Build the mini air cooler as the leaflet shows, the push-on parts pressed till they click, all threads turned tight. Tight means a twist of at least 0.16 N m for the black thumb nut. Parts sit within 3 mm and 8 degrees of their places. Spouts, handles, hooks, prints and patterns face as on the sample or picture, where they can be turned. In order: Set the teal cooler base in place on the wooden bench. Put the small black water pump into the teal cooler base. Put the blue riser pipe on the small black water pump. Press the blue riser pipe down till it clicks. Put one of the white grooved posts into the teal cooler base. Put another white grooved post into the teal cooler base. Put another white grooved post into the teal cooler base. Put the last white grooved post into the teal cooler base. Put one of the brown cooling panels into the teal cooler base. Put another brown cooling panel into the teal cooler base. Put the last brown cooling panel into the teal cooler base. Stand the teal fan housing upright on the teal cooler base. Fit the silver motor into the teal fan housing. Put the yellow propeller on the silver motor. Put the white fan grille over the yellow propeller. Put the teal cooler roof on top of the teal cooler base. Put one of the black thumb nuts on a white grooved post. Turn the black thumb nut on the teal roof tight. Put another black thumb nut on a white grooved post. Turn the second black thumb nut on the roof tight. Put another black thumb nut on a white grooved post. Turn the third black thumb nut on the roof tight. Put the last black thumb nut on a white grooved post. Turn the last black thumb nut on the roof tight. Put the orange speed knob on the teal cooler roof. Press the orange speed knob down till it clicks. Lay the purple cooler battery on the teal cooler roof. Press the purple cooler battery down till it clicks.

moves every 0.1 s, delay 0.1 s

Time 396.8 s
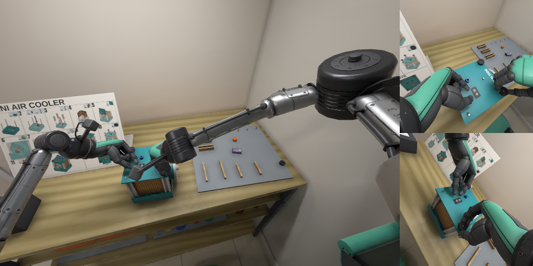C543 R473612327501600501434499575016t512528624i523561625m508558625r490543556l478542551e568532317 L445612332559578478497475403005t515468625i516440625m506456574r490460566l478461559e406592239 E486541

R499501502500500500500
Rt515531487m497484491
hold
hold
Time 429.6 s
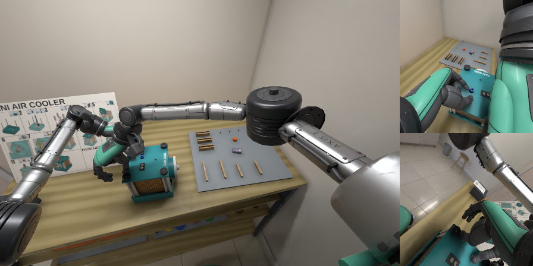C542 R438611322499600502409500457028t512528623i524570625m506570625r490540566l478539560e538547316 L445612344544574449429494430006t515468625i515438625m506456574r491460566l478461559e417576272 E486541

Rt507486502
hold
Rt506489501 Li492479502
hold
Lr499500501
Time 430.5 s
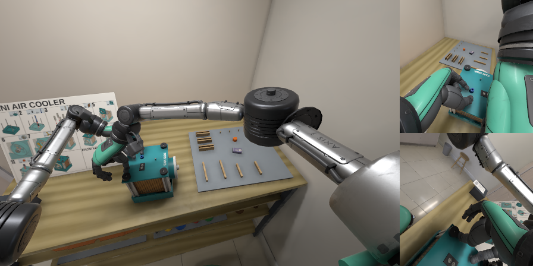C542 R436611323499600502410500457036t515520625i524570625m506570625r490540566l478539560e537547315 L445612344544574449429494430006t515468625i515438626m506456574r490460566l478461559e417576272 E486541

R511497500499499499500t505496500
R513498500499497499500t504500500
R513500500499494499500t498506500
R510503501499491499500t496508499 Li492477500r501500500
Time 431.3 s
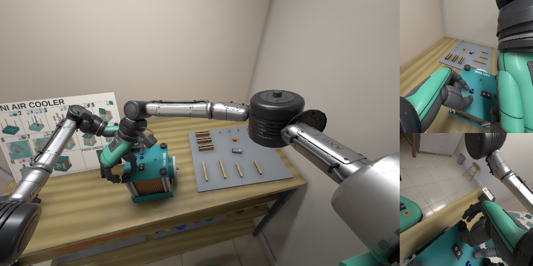C543 R443610321500600501419501441033t515522624i524570625m506570625r490540566l478539560e539548316 L445612344543574449429493430006t515468625i515438625m506456574r490460566l478461559e417576272 E486541

R499506503500484499500e482502494
R499505503500487499500e484499495
R499503503500491500500 Lr499500501
R498503503499494500500 Li492477502
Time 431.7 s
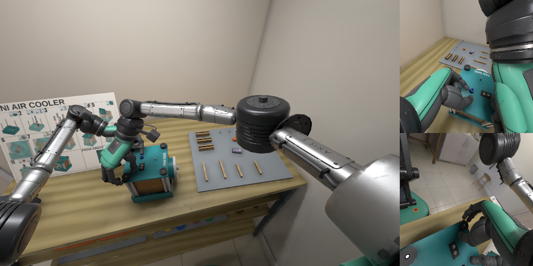C543 R444612321501600501436501423032t515523624i524570625m506570625r490540566l478539560e533550314 L445612344543574449429493430006t515468625i515438625m506456574r490460566l478461559e417576272 E486541

R499502503
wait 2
Rt500501500i500499500m500499500 Li492477501
Rt500505500i500495500m500495500
R499502503500500500500m500495500
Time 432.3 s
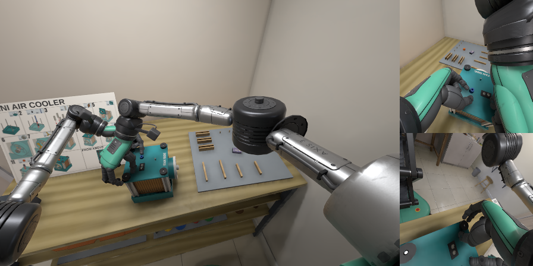C542 R443612321501600501439501421032t515523624i524570625m506570625r490540566l478539560e531550313 L445612344544574449429494430006t515468625i515438625m506456574r490460566l478461559e417576272 E486541

Rt500505500i500495500m500495500 Lr501501500
Rt500505500i500495500m500495500
Rt500505500i500495500m500495500
Rt500502499i500499499m500499499
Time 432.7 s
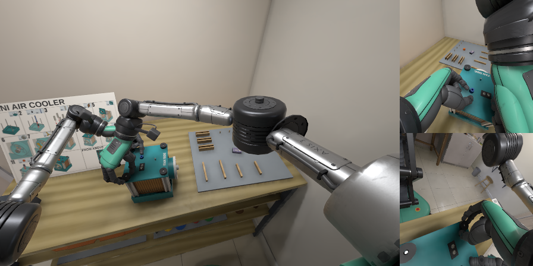C542 R443612321501600501439501421022t515527625i524564626m506564626r490540566l478539560e531550313 L445612344544574449429493430006t515468625i515438625m506456574r490460566l478461559e417576272 E486541

Rt501514496i499494498m500494497r500500499l501500499
Rt502525491i498488496m499489495r500500497l501500497
Rt503531488i497484495m499485494 Lr500500499
Rr500500497l501500497
Ri497484494r500500497 Li492476501
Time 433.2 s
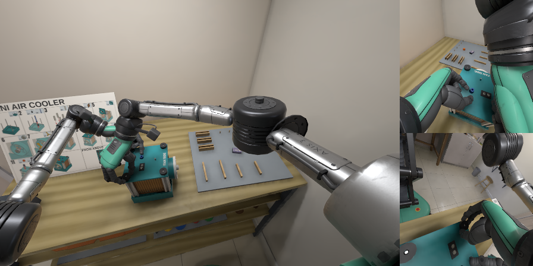C542 R444612321501600501439501421017t515530624i524563625m506562625r490540563l479539557e531550313 L445612344543574449429493430006t515468625i515438625m506456574r490460566l478461559e417576272 E486541

Rm500486493l501501498
Rr500501497l500501498
Lr499500500
Rt503530488r500501497l500500498
R499502503500504500500
R499502503500514500500r500501498l500501498 Li492477501
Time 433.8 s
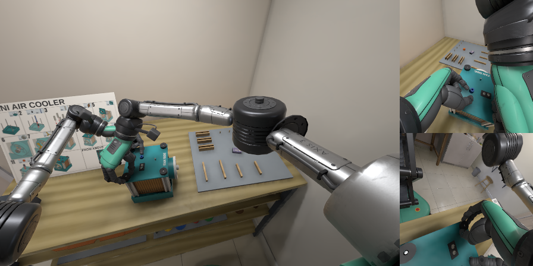C542 R443612321501600501439501421017t515530624i523562625m507562625r490541559l479540553e531550313 L445612344544574449429494430006t515468625i515438625m506456574r490460566l478461559e417576272 E486541

R499502503499524500500
R499502504499529500500e527493509 Lr500499501
R499501504500528500500t507530488i498486495r500501499l500501499
R498501504500521500500 Lr501499501
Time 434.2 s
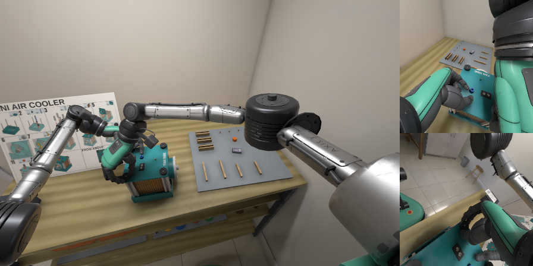C542 R443612321501600501420501440017t511530624i524562625m507563625r490542557l478541552e538549316 L445612344544574449429493430006t515468625i515438625m506456574r490460566l478461559e416576272 E486541

R498501504500514501500
R498502504500511500500t511530488m498484493
R498502504500510500500
R498501504500510500500
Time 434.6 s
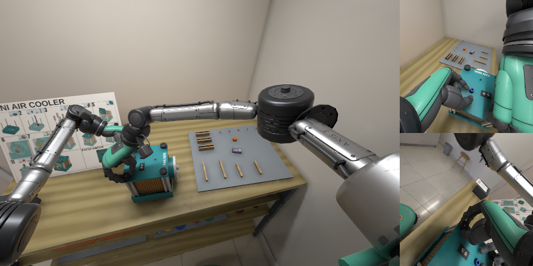C542 R444612321500600501409501459017t510530624i525561625m507563625r490543556l478542551e544546317 L445612344544574449429494430006t515468625i515438625m506456574r490459566l478461559e416576272 E486541

R498501504500511500500
R499502503500499500500t512531487 Lr499501500
Li492478501
hold
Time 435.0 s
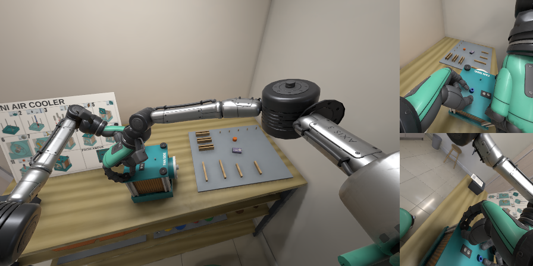C542 R444612321501600501405501469017t511530624i525561625m506562625r490543556l478542551e545545318 L445612344544574449429493430006t515468625i515438625m506456574r490459566l478461559e416576272 E486541

Rt512531488i497486495
hold
R498502503499501500500
R498501503499508500500t513531487
R497500503499515500500
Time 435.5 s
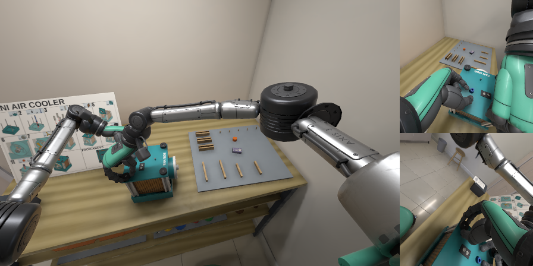C543 R444612321500600501406501466017t512530624i525561625m506562625r490543556l478542551e545546317 L445612344544574449429493430006t515468625i515438625m506456574r490460566l478461559e416576272 E486541

R497500503499513500500 Lr501500501
hold
hold
R498500502500501500500
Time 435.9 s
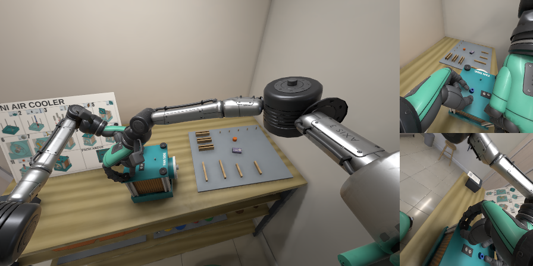C543 R443612321501600500402501479017t513530624i525561625m506562625r490543556l478542551e546543318 L445612344544574449429493430006t515468625i515438625m506456574r490460566l478461559e416576272 E486541

Rt513532486i496485494 Lr500499501
Li492478502
hold
Rt508518494i498492497m499492496 Lr499500500
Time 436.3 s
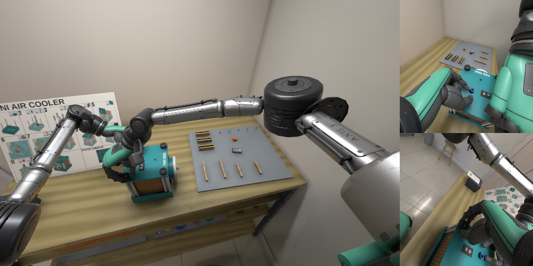C543 R443612321501600501402501479017t513529624i524561625m506562625r490543556l478542551e546543318 L445612344544574449429494430006t515468625i515438626m506456574r491459567l478461559e416576272 E486541

Rt500502500i500499500m500499500 L499517498
Rt500499500i501501500m500501500 Li492477500
R498501503t500499500i501502500m500502500
Rt501500500i500502500m500502500
Rt501499500i500503500m500503500
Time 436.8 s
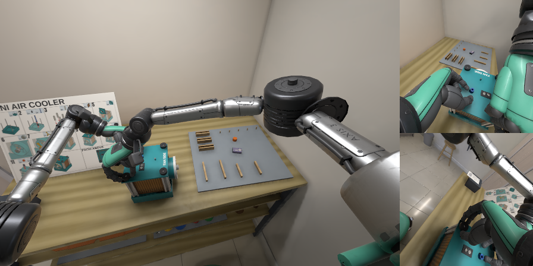C543 R443612321501600501402501479021t512526625i525562625m506563625r490543556l478542551e546543318 L445612344544574449429494430006t515468625i515438626m506456574r490460566l478461559e417576272 E486541

Rt502495499i500506500m500506500r500498502l500499501
Rt503496499i499506500r500498506l501498505 Lr501500500
Rl500499504
Rt501500500l501498504
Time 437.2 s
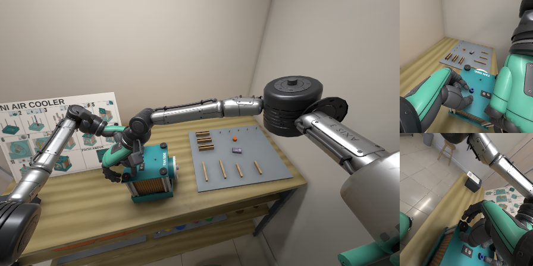C543 R443612321501600501402501480031t514522624i525569625m506569625r490541558l478541553e546543318 L445612344544574449429494430006t515468625i515438625m506456574r490460566l478461559e417576272 E486541

R499499503t500501501r500500502l501498503
R499495503r500500502l501499503
R499491503r500500502
R499490503r500500502e500491501 Lr499501500
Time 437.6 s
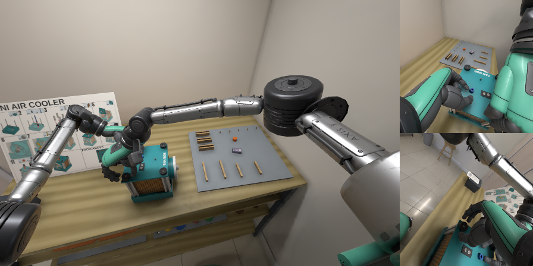C543 R443611321501600501402501480032t515522624i524570625m506570625r490540563l479538557e546542318 L445612344544574449429494430006t515468625i515438625m506456574r491460566l478461559e417576272 E486541

R499492503r500500502l500500501
R499496503l500500501
hold
hold
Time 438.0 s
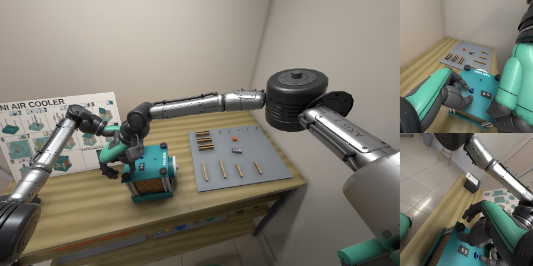C543 R443607321501600501402501480032t515523625i524570625m506570625r490540565l479539559e547540318 L445612344544574449429494430006t515468625i515438625m506456574r490460566l478461559e417576272 E486541

hold
R499498503 L499515499
R499495503 L499513499i492477501r501500500
R499495503 L499510499
L499505499
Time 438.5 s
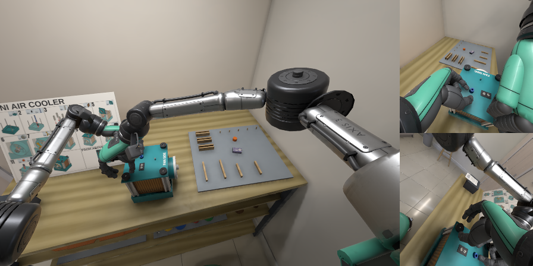C543 R443606321501600501402501480032t515523625i524570625m506570625r490540566l479539559e547539318 L445612344544574449429493430006t515468625i515438625m506456574r490460566l478461559e416576272 E486541

L500498500
L501491501i493481501
L502486501i495490500
L501482500i500510499
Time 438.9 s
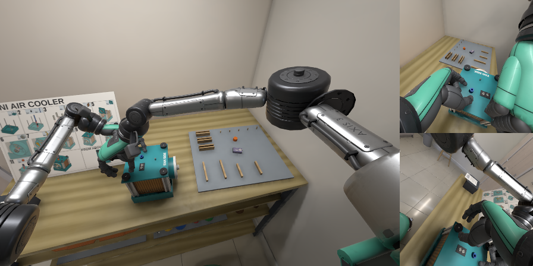C543 R443605321501600500402501480032t515523625i524570625m506570625r490540566l479539559e547539317 L445610343543574448430491430016t515468624i512417627m507456574r491460566l478461559e416576270 E486541

L500485499i502519499
L500490499i503518498
R500500499 Li502511498
hold
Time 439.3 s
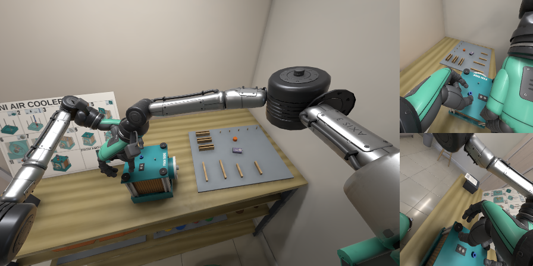C543 R443605321501600500402501480032t515523625i524570625m506570625r490540566l479539559e547539317 L445604343542574448430490429009t515469625i515433627m507457574r491460566l478461559e415575270 E486541

L500500500
hold
hold
hold
hold
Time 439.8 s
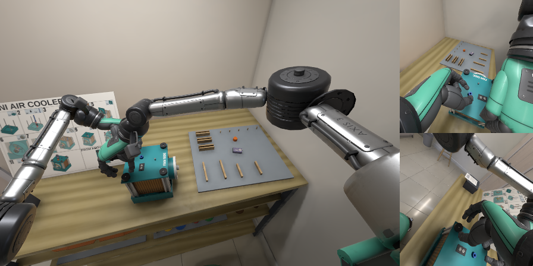C543 R443605321501600500402501480032t515523625i524570625m506570625r490540566l479539559e547539317 L445604343543574448430490429006t515468625i516437625m507457574r491460566l478461559e415575270 E486541

R500500498
R501499497
hold
R501499499
hold
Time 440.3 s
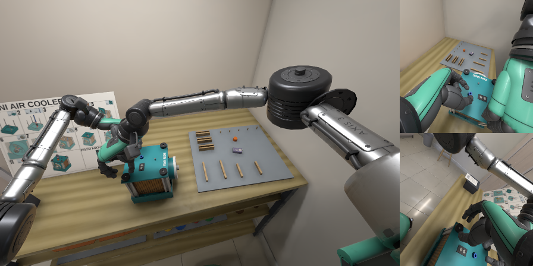C543 R444605320501600500402501480032t515523625i524570625m506570625r490540566l479539559e548538317 L445604343543574448430490429006t515468624i516437625m507457574r491460566l478461559e415575270 E486541

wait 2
Rt500499500i500502501
Rt500492501i499511502m500491494
Rt500480501i496523501m499478478
Rt500471499i494528498m500475460
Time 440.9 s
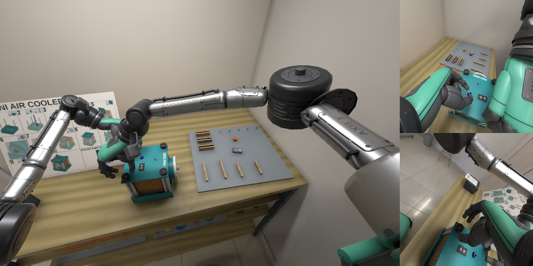C543 R444605320501600500402501480038t515518625i523578627m506563621r490540566l479539559e548538317 L445604343543574448430490429006t515468624i516437625m507457574r491460566l478461559e415575270 E486541

Rt500474497i494523496m501485462
Ri495512497
Ri497505499m500499491
Rm500500495
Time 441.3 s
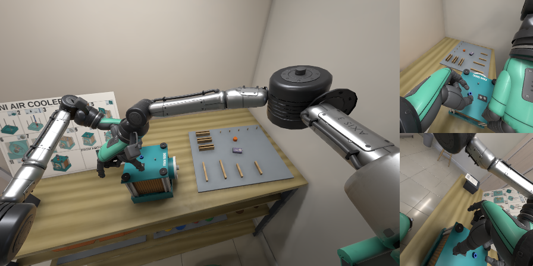C543 R444605320501600500402501480070t515489623i516605624m506543579r490540566l479539559e548538317 L445604343543574448430490429006t515468624i516437625m507457574r491460566l478461559e415575270 E486541

Rm500501496
hold
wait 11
R501495500t500508502i500492502 L499497502502500501500
R502490501500501500500t500514502i500487502 L498494505504499503500
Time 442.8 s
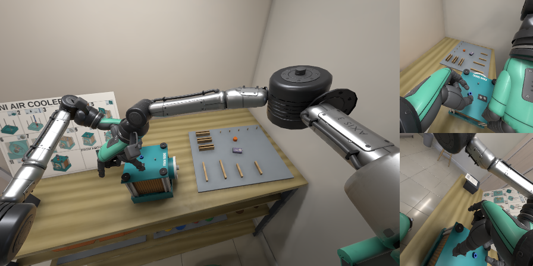C543 R444605320501600500402501480072t515488623i515606624m506544574r490540566l479539559e548538317 L445604343543574448430490429006t515468624i516437625m507457574r491460566l478461559e415575270 E486541

R508486506500503500500t500516501i500484501 L497489509507498506500
R517486512500506500500t500511500i500489500 L496485513510497509500
R528491521500510500500t500509500i500490500 L494481517513496511500
R537497527500513500500t500511500i500488500e533489500 L494479519515496513500
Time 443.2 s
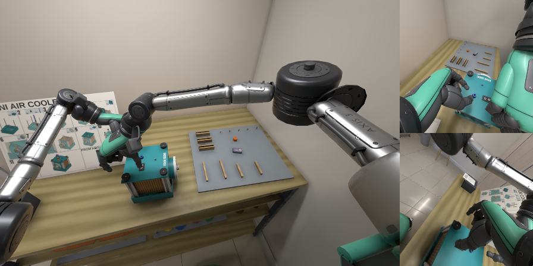C543 R447601322501600500401501484046t515505625i515588625m506544574r490540566l479539559e552536318 L444600346538581455432492427006t515468624i516437625m507457574r491460566l478461559e414574270 E486541

R544503532500515499500t500512500i500489500 L494478520515496513500
R546505534500516500500t500510500i500494500 L494478520515496513500
R547508534500517500500t500507500i500495500 L494480518514496512500
R547508534500517500500t501504499i501492499m500500499e537497492 L495483515513497511500
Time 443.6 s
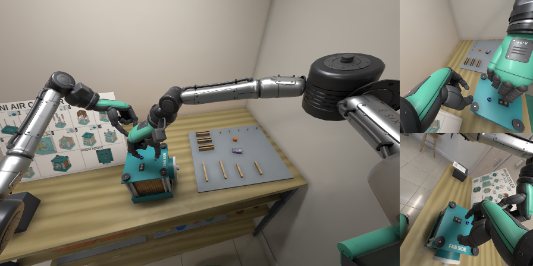C543 R463601334501600500400501503027t515518625i515576626m506544574r490540566l479539559e566533317 L441593355524594475438495422006t515468624i516437625m507457574r491460566l478461559e412571270 E486541

R547508534500517499500t501499500i500498500m500500501e533495491 L497488511509498508500
R546508535500516499500t500504499i500495499m500499500e529499491 L498492507506498505500
R546509534500516499500t499500500i499501500m500500501e528501490
R546510534500516500500e527502489 L499499501
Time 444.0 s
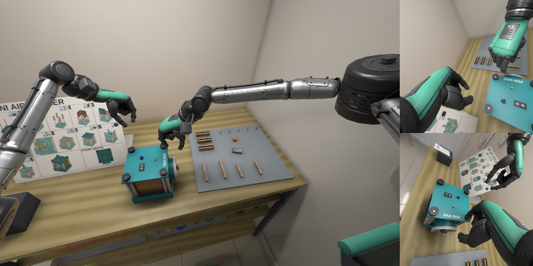C543 R482605348501600500404501527021t515521624i516571625m506543574r490540566l479539559e580532314 L439588361513598489441499419006t515468624i516437625m507457574r491460566l478461559e410570271 E486541

R546511534500516500500t500499500e523503490
R545515533500516499500e520504490
R544519533501516499500e514506493
R543521532501516500500e511506494
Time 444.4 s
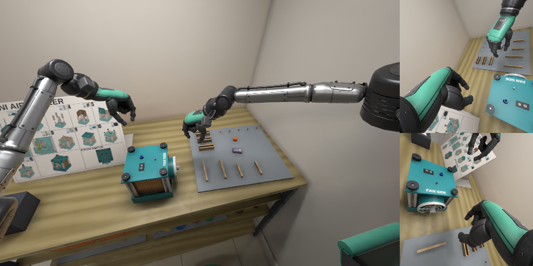C543 R500609361501600499412501547021t515521624i515572625m506543575r490540566l479539559e589534310 L438587361513599490441499419006t515468624i516437625m507457574r491460566l478461559e410570271 E486541

R544524531500515500500
R543523532500515500500
R543524532500515499500
R543523532501516499500
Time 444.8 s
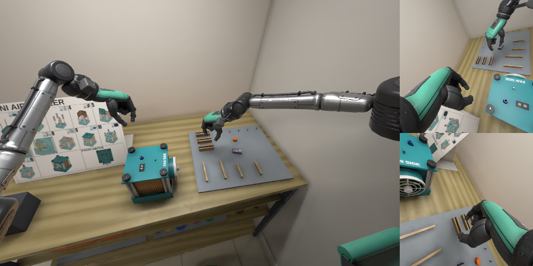C543 R517619374501600499424501565021t515521624i515572625m506544575r490540566l479539559e593538307 L438588361513599490441499419006t515468624i516437625m507457574r491460566l478461559e410570271 E486541

R543522532501516500500
R543523531501515500500e497510501
R542524531501515500500
R540525530501514499500
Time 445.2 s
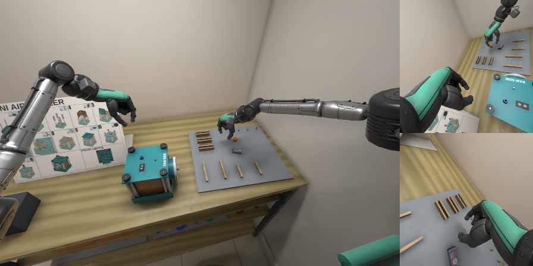C543 R535628387501600499440501580021t515521624i515572625m506544575r490540566l479539559e593542307 L438588361513599490441499419006t515468624i516437625m507457574r491460566l478461559e410570270 E486541

R534525525500512499500
R526523519500509500500
R515519511501506500500
R508514505
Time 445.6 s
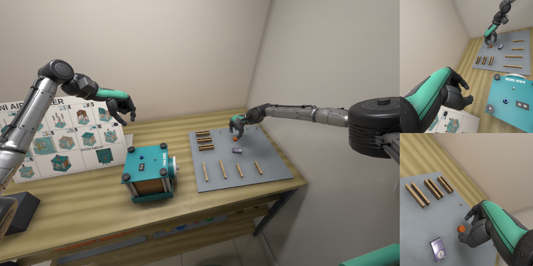C543 R549637397501600499454501589021t515521624i515572625m506544575r490540566l479539559e589549308 L438587361513599490441499419006t515468624i516437625m507457574r491460566l478461559e410570270 E486541

R502507502
hold
hold
hold
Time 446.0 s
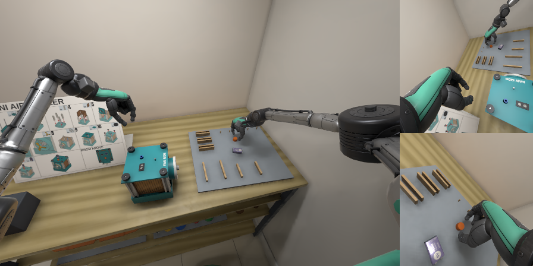C543 R551641399501600500456501590021t515521624i515572625m506544575r490540566l479539559e587552308 L438587361513599490441499419006t515468624i516437625m507457574r491460566l478461559e410570270 E486541

hold
hold
R499499500
hold
hold
R500499500
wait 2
R500501500
R501503500
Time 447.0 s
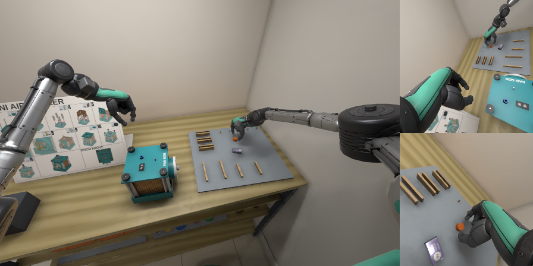C543 R550641399501600500456501590021t515521624i515572625m506544575r490540566l479539559e587552309 L438587361513599490441499419006t515468624i516437625m507457574r491460566l478461559e410570271 E486541

R500507501500501500500
R500509501
R500510501
R500509500
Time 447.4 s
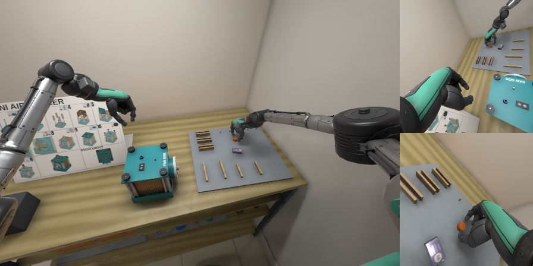C543 R550644399501600500457501590021t515521624i515572625m506544575r490540566l479539559e586554309 L438587361513599490441499419006t515468624i516437625m507457574r491460566l478461559e410570270 E486541

R500507500
R500505500
hold
hold
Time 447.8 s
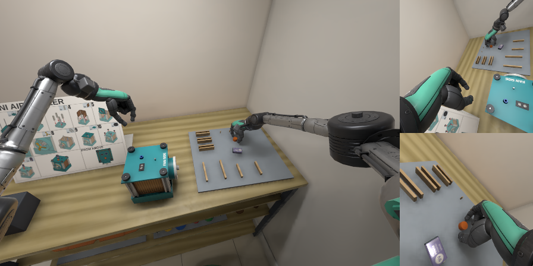C543 R551646400501600500457501590021t515521624i515572625m506544575r490540566l479539559e584556309 L438587361513599490441499419006t515468624i516437625m507457574r491460566l478461559e410570271 E486541

hold
Rt500504500i500496500
hold
Rt500504500i500496500
Rt500503500i500496500
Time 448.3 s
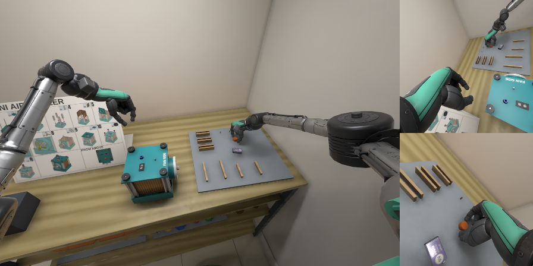C543 R551647400501600500457501590017t515524624i515569625m506544575r490540566l479539559e584557309 L438587361513599490441499419006t515468624i516437625m507457574r491460566l478461559e410570270 E486541

Rt500503500i500496500
Rt500503500i500495500
Rt500503500i500495500
Rt500503500i500495500
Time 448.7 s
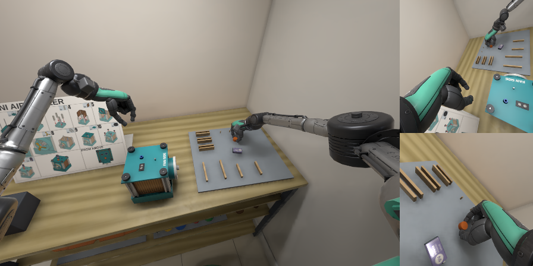C543 R551646400501600500457501590011t515528624i515564625m506544575r490540566l479539559e584557309 L438587361513599490441499419006t515468624i516437625m507457574r491460566l478461559e410570270 E486541

Rt500504499i500496499m500500499
Rt501512497i502488496m500500497r500500498l500501498
Rt502520493i503481492r500500497l501500497
Rt502522493i504480492m500500497l501500497
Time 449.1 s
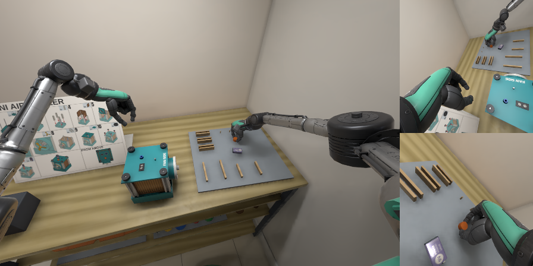C543 R551646400501600500457501590009t515529624i515562625m506544573r490540564l479539558e584557309 L438587361513599490441499419006t515468624i516437625m507457574r491460566l478461559e410570270 E486541

R500496500t502523492i504479492m500500497r500500497l501501498
R500491500m500500497r500500497l500500498
R500486500m500500497l500500498
R500484500m500500497r500500497l500500498e506486501
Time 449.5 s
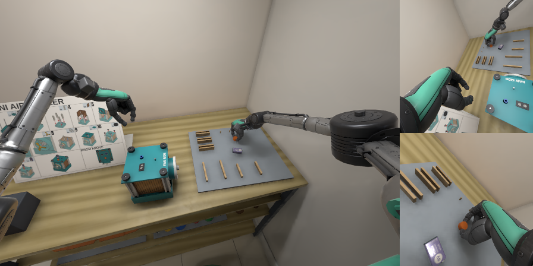C543 R551644400501600500457500590008t514530624i517562625m506544569r490540561l479539555e585556309 L438587361513599490441499419006t515468624i516437625m507457574r491460566l478461559e410570270 E486541

R500487499
Rt505521493m500500497r500501497l500501498
R500498499
Rm500500497
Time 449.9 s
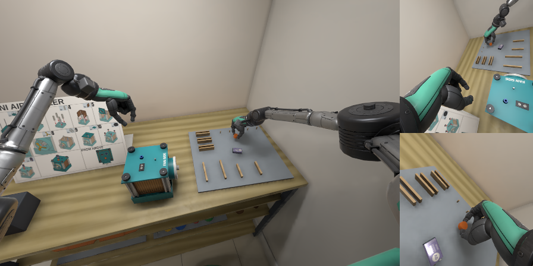C543 R551640400501600500457500590008t515530624i517562625m506544566r491541558l479540552e587551309 L438587361513599490441499419006t515468624i516437625m507457574r491460566l478461559e410570271 E486541

Rm500501498r499501499l500501499
R499499499
R496497497500498500500
R491494494500496500500r500501499
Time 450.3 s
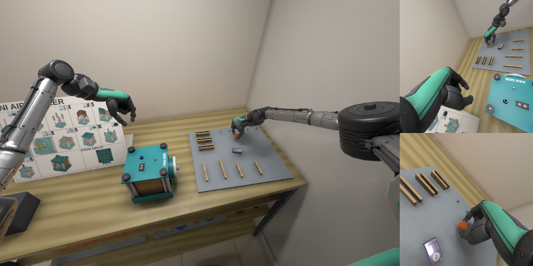C543 R550640399502600500457501590008t516530624i517562625m506545563r490542556l478541551e587551309 L438587361513599490441499419006t515468624i516437625m507457574r491460566l478461559e410570270 E486541

R481487487500494500500
R472481481500491500500
R464475475500488500500
R460472471500486500500e510479497
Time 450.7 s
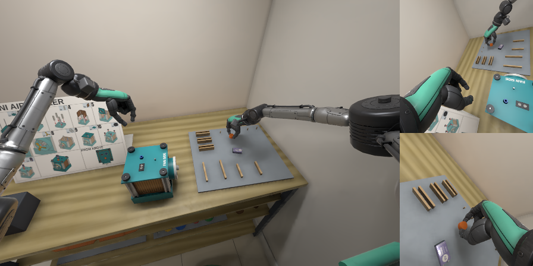C543 R542635394502600500448500585008t516530624i517562625m506545563r490543556l478541551e590547308 L438587361513599489441499419006t515468624i516437625m507457574r491460566l478461559e410570270 E486541

R457470470500485501500e507481499
R457471470500485501500e504482499
R456472469500485501500
R456470469500485500500
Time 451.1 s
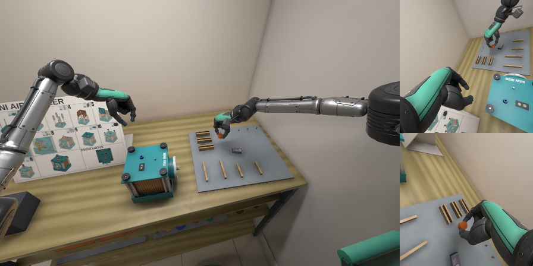C543 R525624382501600501432499573008t516530624i517562625m506545563r490543556l478541551e593540308 L438587361513599489441499419006t515468624i516437625m507457574r491460566l478461559e410570271 E486541

R457473469500485500500
R456475469500485500500
R455479469500484501500e488492507
R453483468500484501500t505522493
